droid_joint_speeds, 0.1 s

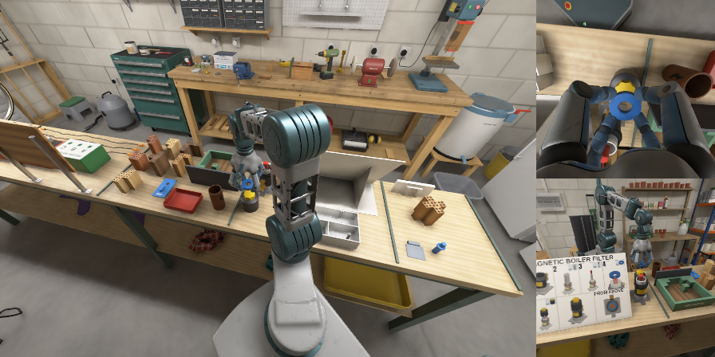R joints 33 -27 0 119 0 60 -8, 503 -124 139, 1 0 -100, 100 3 1, 47, tips 0 -33 157, 32 0 157, 0 33 157, -33 0 157. Torso joints 587. Base. Camera 7 117 712, 59 -40 -71, -56 -83 0

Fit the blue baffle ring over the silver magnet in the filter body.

[0.10, 0.26, 0.39, -0.84, -0.01, 0.44, -0.26, 0.80, 0.000, 0.000, 0.000, 0.000, 0.000, 0.000, 0.000, 0.000, 0.000, 0.000, 0.000, 0.000, 0.000, 0.000, 0.000, 0.00]
